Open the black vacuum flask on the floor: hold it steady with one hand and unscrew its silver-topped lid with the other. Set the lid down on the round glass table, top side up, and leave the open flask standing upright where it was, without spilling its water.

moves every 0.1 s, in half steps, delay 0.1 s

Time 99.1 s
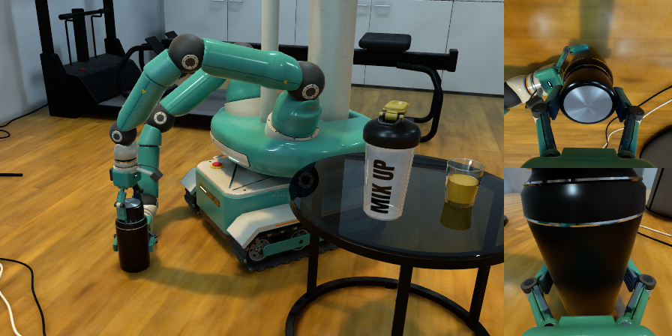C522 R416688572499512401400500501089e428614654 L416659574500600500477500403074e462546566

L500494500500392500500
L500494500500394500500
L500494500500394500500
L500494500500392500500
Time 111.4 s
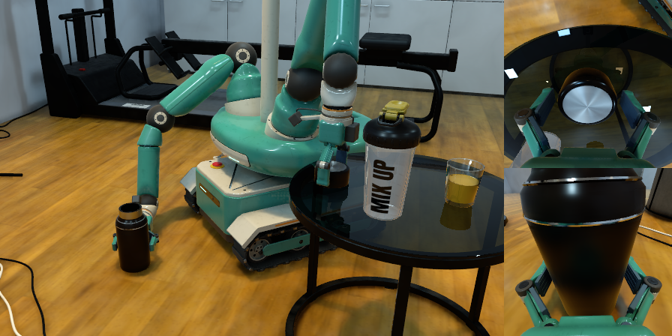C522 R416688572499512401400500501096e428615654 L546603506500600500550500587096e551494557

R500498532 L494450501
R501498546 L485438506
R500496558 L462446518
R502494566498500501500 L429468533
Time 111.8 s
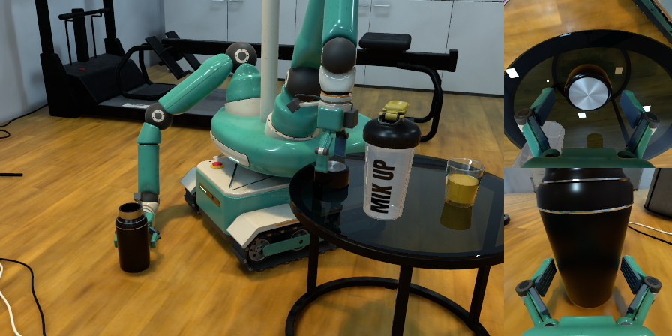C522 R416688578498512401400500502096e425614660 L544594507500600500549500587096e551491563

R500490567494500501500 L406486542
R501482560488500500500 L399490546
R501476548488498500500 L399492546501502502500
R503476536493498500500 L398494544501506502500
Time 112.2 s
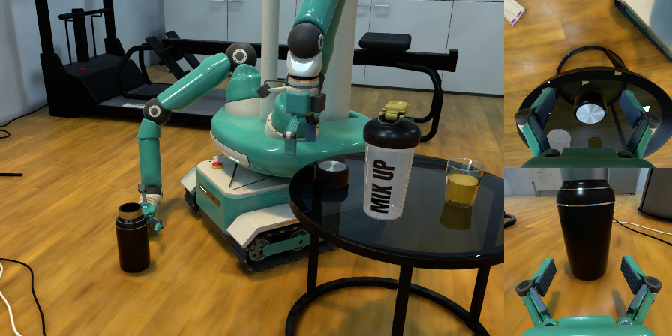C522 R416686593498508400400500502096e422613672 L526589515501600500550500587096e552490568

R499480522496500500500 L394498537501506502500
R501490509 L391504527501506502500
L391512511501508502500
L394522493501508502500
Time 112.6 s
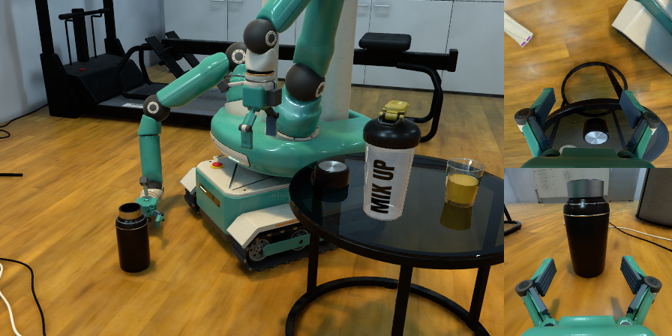C522 R416683598498504400400500502096e421612677 L503589523501600500553500585096e548491563

L395534492501506502500
L399542506501506502500
L405548524499508503500
L410550540499508503500
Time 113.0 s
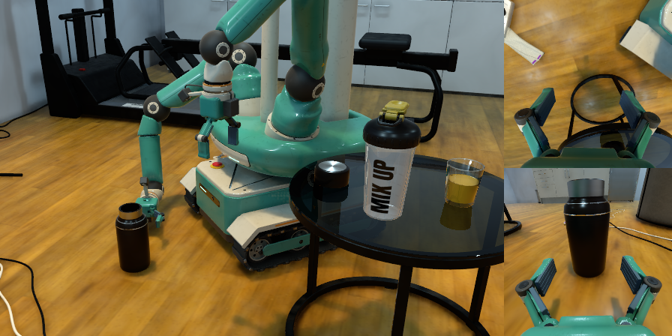C522 R417683598498504400400500502096e421612676 L481595523501600500558499582096e532496552

L414550551501506502500
L418548558501506502500
L420548561499506503500
L422548565499508503500
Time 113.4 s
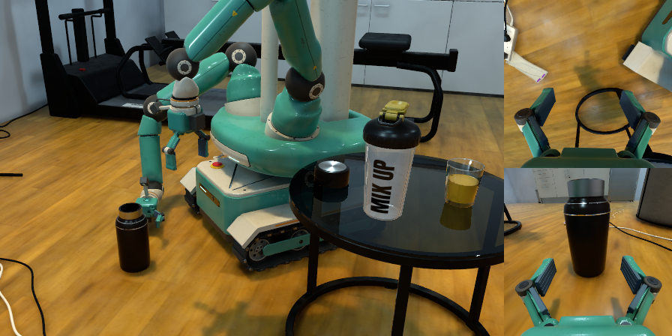C522 R417683598498504400400500502096e421612676 L462606533501600500562499579096e514502548

L424546568501508502500
L427546569501506502500
L427546569501506502500
L427546569501508502500
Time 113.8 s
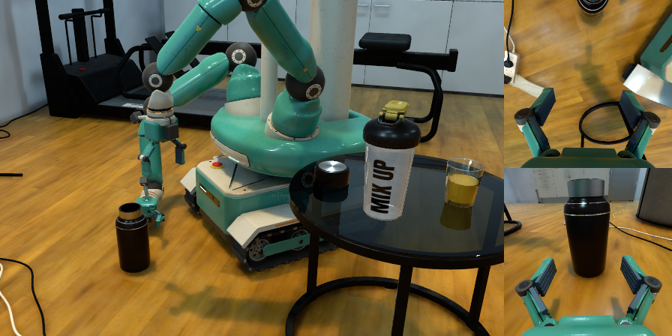C522 R417683598498504400400500502096e421612676 L447616546501600500565500576096e497509551

L427544569501508502500
L427544569501506502500
L430546567501506502500
L436548561499506503500
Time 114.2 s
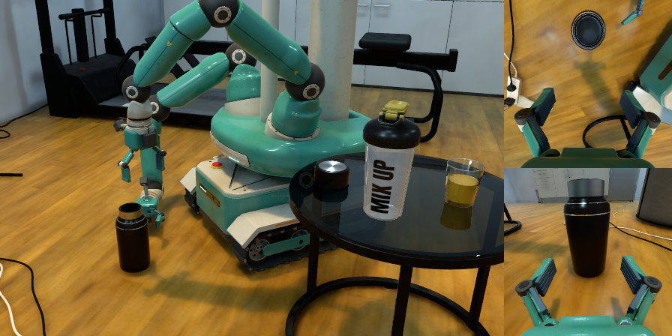C522 R417683598498504400400500502096e421612676 L429627563501600500570499572096e480519559

L448552549499506503500
L464554533
L480550517
R500496500 L492540507
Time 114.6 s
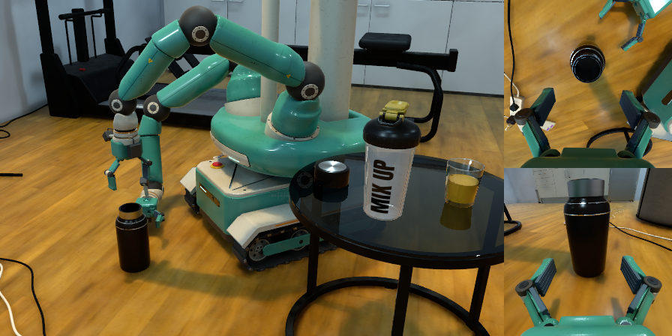C522 R417683598498504400400500502096e421612676 L417639574500600500572500569096e469531566

L498524501
L500508500
L500500500
hold
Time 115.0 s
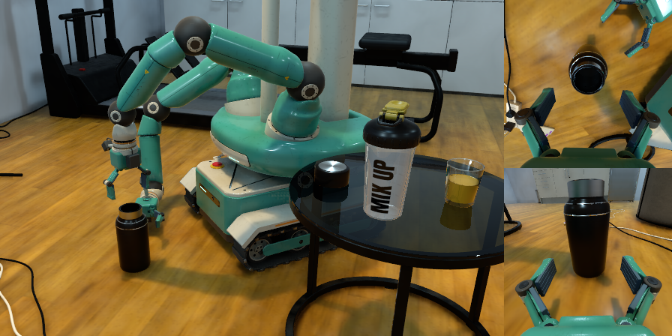C522 R417683598498504400400500502096e421612676 L416646575500600500572500569096e466536566

hold
L500510500
L500526500
L501540497
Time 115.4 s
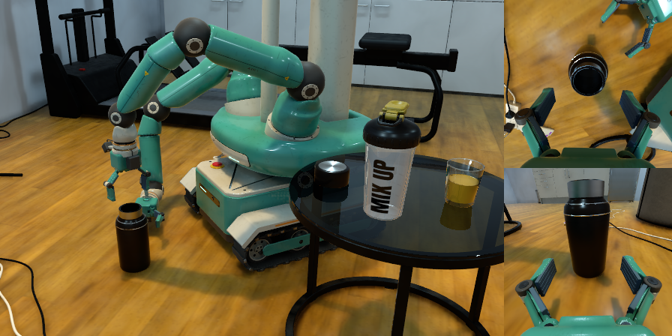C522 R417683598498504400400500502096e421612676 L416648575500600500572500569096e466536566

L499542498
L500538500
L501532502500502500500
L500524500
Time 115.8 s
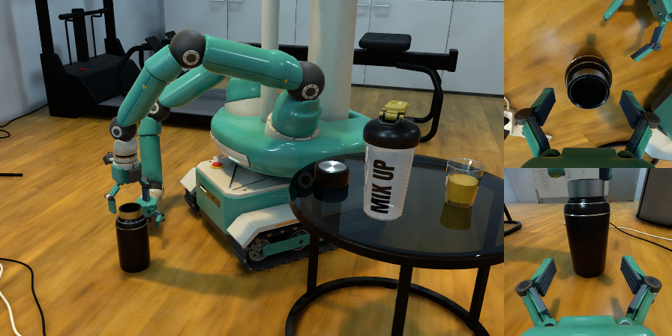C522 R417683598498504400400500502096e421612676 L416657574500600500573500569096e463543566

L500516500500500500500
L500506500
L500500500
hold
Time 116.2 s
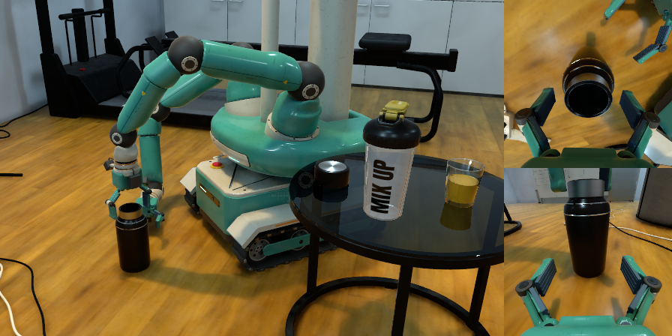C522 R417683598498504400400500502096e421612676 L416660574500600500573500569096e462547566

L500498500500500500460
L500496500500500500460
L500496500500500500460
hold
L501498502500500500460
L501498502500500500469
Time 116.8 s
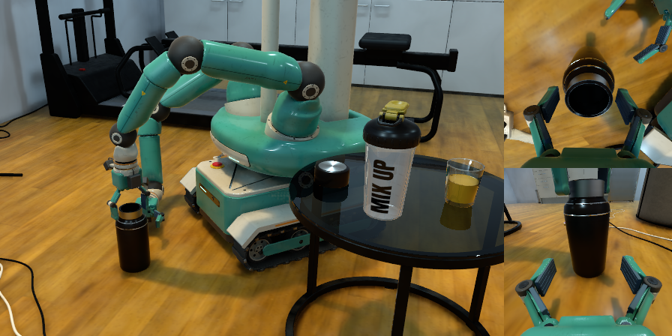C522 R417683598498504400400500502096e421612676 L416660574500600500573500569079e462547566

hold
hold
hold
hold
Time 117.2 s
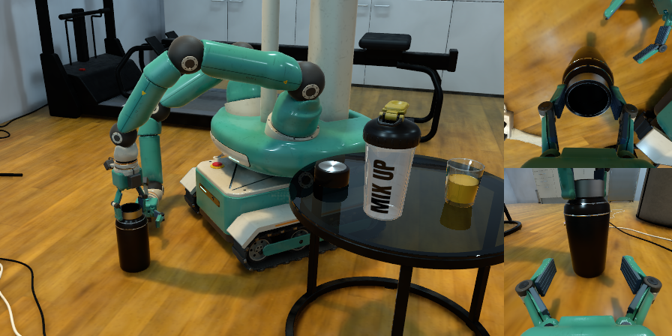C522 R417683598498504400400500502096e421612676 L416660574500600500573500569063e462547566

L498488497500498500500
L494478494500496500500
L483466487500490500500
L472464477499484503500
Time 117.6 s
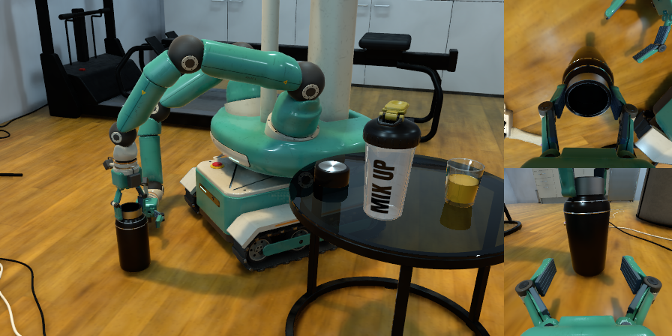C522 R417683598498504400400500502096e421612676 L416659574501600500572499570063e462546566

L460468463499478503500
L448480452500474500500
L438490446498472501500
L436496443498470501500
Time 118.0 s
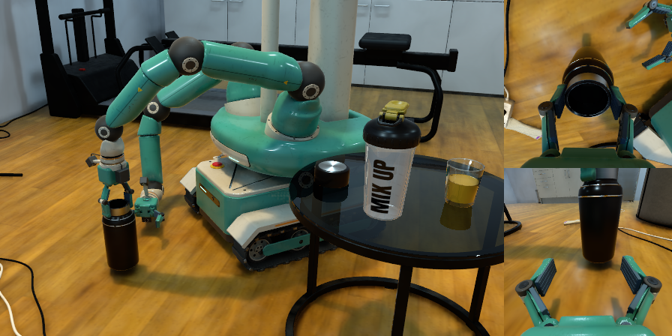C522 R417683598498504400400500502096e421612676 L407654566501600501560499580063e462549564

L442500448499472503500
L451506457498476504500
L464514470498482504500
L477518481499486503500
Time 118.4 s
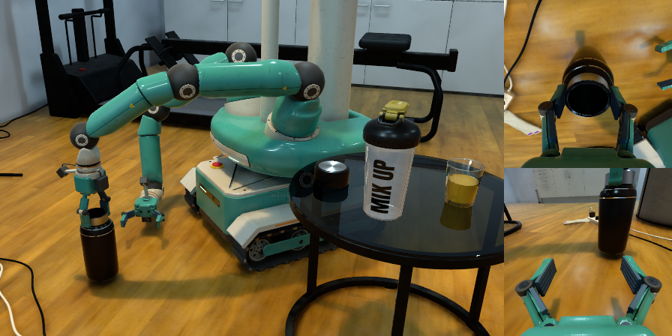C522 R417683598498504400400500502096e421612676 L396656556501600501542499591063e459566565

L489516490498492501500
L495506496498496501500
L497498499
hold
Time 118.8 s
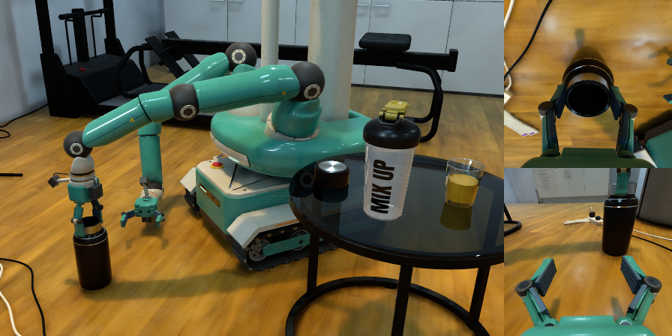C522 R417683598498504400400500502096e421612676 L393660553501600500536500593063e459577568

hold
L500500500498500501532
hold
hold
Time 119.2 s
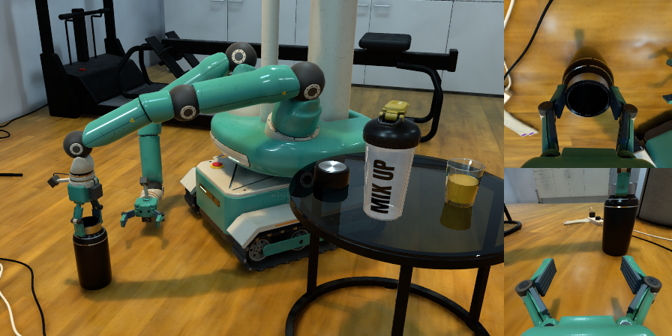C522 R417683598498504400400500502096e421612676 L393660553500600500536500593063e459578568

hold
hold
hold
L500496500
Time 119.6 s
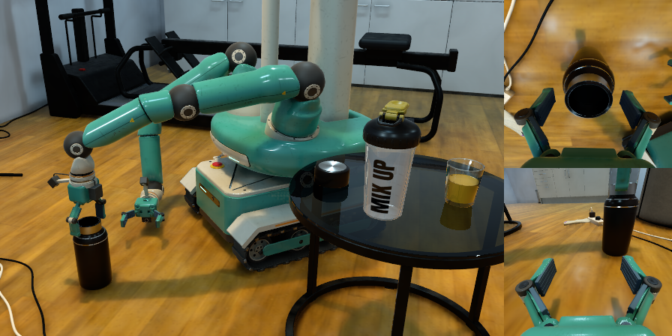C522 R417683598498504400400500502096e421612676 L393660553500600500536500593095e459578568

L500484500
L500468500
L500452500
L503446501
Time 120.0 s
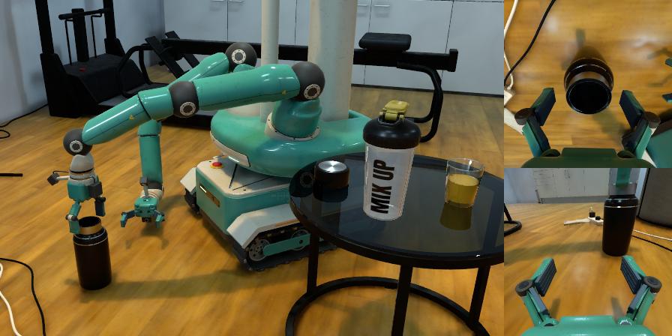C522 R417683598498504400400500502096e421612676 L392657553500600499536500593095e459574567

L512436505
L523434507
L530440508
L536454509
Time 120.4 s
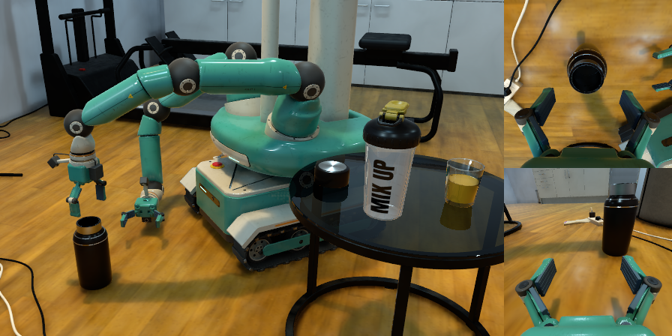C522 R417683598498504400400500502096e421612676 L395645554500600499536501593095e460558564

L533464508
L526474508
L515486505502500499500
hold
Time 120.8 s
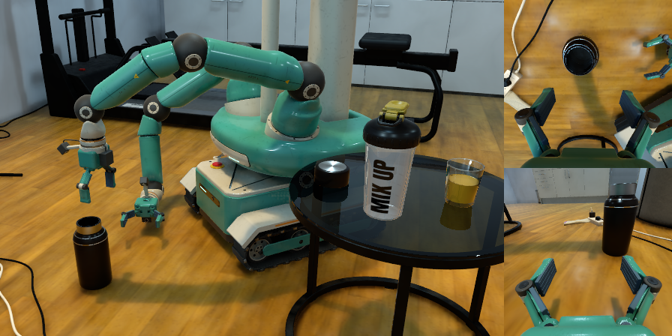C522 R417683598498504400400500502096e421612676 L402637555500600499536501593095e464544562

hold
hold
hold
hold
